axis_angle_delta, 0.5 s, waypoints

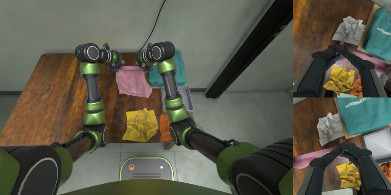R 623 11 287, 38 2 -92, -18 -98 -10, 0, tips 0 -8 146, 12 4 147, -12 5 147. L 622 166 288, 39 1 -92, 28 -95 11, 0, tips 0 8 146, 12 -5 147, -12 -5 147. Base. Head 0 60. Camera 101 2 859, 50 0 -87, 0 -100 0

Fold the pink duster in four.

right position: 0.0 -0.1 0.0; rotation: 0.60 -0.03 -0.80 0.1; thumb: 0.0 1.3 -0.6; index: 0.0 -0.9 -0.4; middle: 0.0 -1.0 -0.4
left position: 0.0 -0.1 0.0; rotation: 0.92 0.12 0.37 0.2; thumb: 0.0 -1.2 -0.5; index: 0.0 1.1 -0.5; middle: 0.0 0.9 -0.4
base: 0.0 0.0 0.0
head: 0.1 0.0
